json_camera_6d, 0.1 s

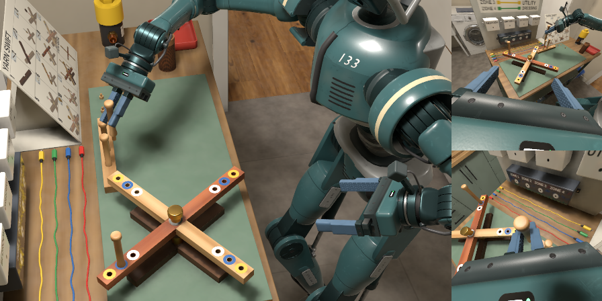R -263 -70 1545, -44 90 -7, -83 -38 41, 14. L 193 95 1196, -84 3 54, 45 -52 72, 110. Base. Camera 1221, 0 -73 -69
{"right": {"position": [-0.263, -0.070, 1.545], "rotation": [-0.339, -0.235, -0.911, -0.831, -0.379, 0.407], "gripper": 0.014}, "left": {"position": [0.193, 0.095, 1.196], "rotation": [-0.303, -0.851, -0.428, 0.452, -0.524, 0.722], "gripper": 0.110}, "base": [0.000, 0.000, 0.000]}

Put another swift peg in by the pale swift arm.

{"right": {"position": [-0.244, -0.032, 1.509], "rotation": [-0.335, -0.233, -0.913, -0.836, -0.374, 0.402], "gripper": 0.000}, "left": {"position": [0.193, 0.095, 1.196], "rotation": [-0.303, -0.851, -0.429, 0.452, -0.525, 0.721], "gripper": 0.110}, "base": [0.000, 0.000, 0.000]}
